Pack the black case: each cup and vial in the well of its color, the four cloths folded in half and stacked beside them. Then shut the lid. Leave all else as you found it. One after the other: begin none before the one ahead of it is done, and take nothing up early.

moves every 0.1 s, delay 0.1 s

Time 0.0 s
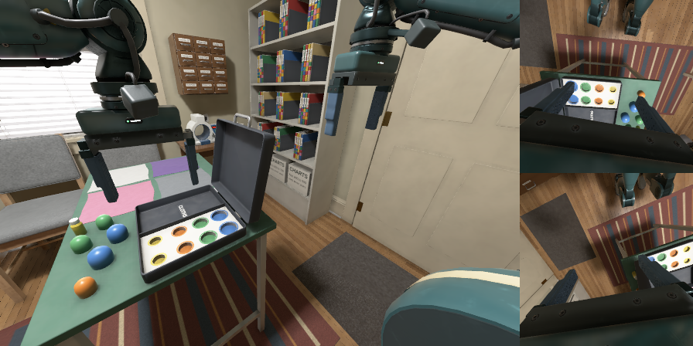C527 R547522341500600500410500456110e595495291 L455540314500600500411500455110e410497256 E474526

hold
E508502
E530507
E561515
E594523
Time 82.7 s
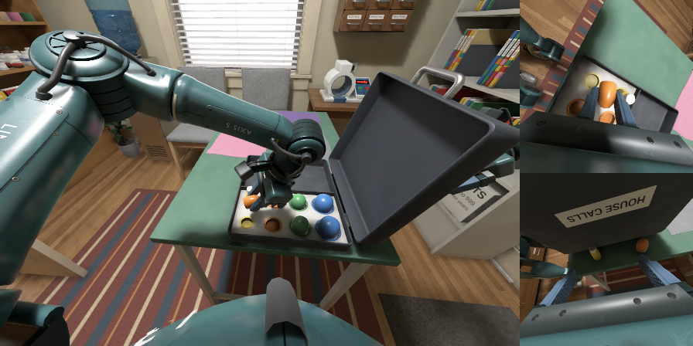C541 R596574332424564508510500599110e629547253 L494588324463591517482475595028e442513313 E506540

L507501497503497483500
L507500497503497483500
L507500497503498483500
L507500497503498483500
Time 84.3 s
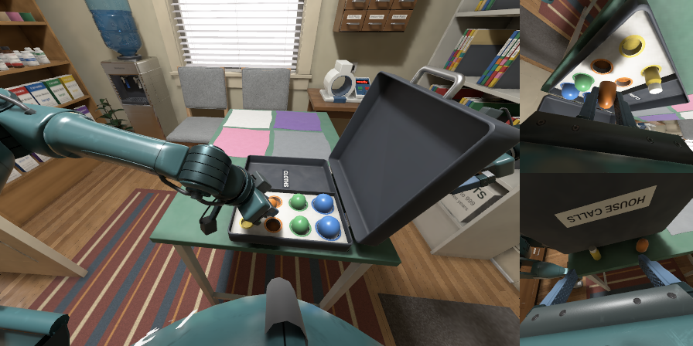C541 R596574332424564508510500599110e629547253 L505586319551578536450493586028e403530306 E506540

L505501498503498485500
L504508498502498489500
L502515499501499494500
L501517500501500497500
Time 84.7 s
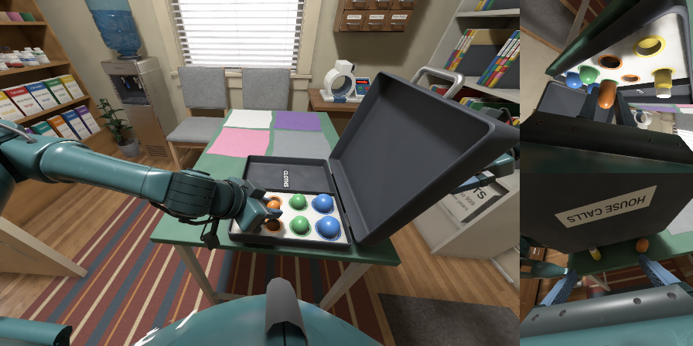C541 R596574332424564508510500599110e629547253 L507588317564565540447500585028e399540305 E506540

L500516500
L500509500
L500503500
hold
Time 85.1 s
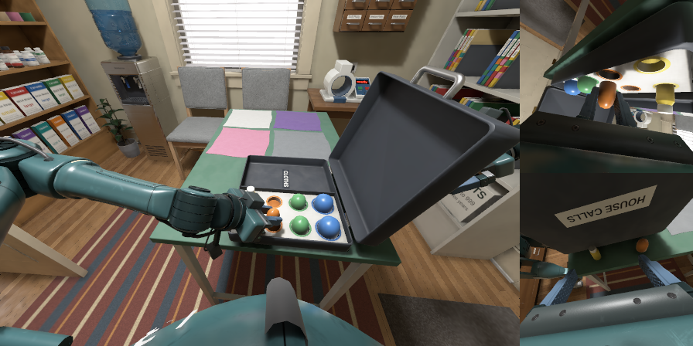C541 R596574332424564508510500599110e629547253 L508593318565564541447500585028e399544305 E506540

hold
L500500500
L500501500
L500503500
L500505499
L500505499
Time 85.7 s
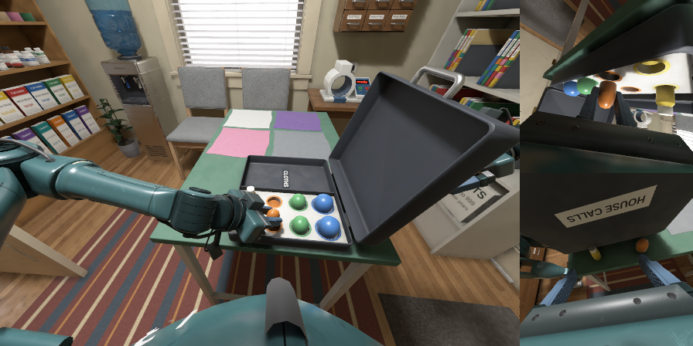C541 R596574332424564508510500599110e629547253 L508594317565564541447500585028e399545305 E506540

L500505499
L500506500
L500506500
L500505500
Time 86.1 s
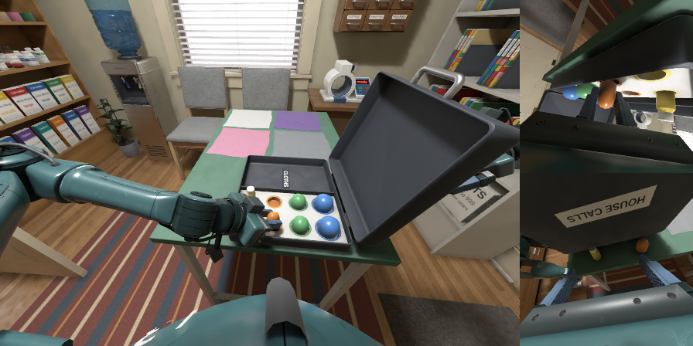C541 R596574332424564508510500599110e629547253 L508597317565564541447500585028e399547304 E506540

L500505500
L500505500
L500504500
L500503500
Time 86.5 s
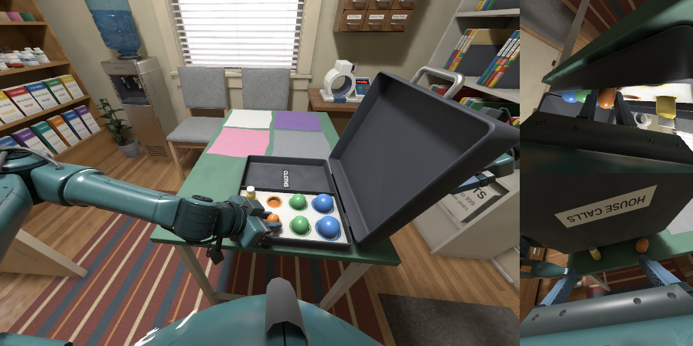C541 R596574332424564508510500599110e629547253 L508599317565564541447500585028e399549304 E506540

L500503500e502498501
Le501497501
hold
L500500500
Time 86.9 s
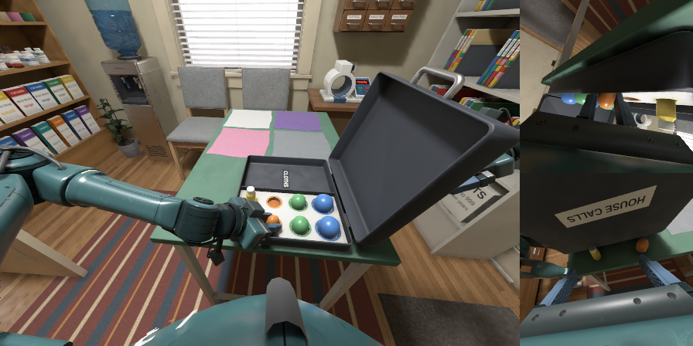C541 R596574332424564508510500599110e629547253 L508599317565564541447500585028e399548305 E506540

hold
hold
L500500500500500500515
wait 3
R499501502500500500460 L499494499
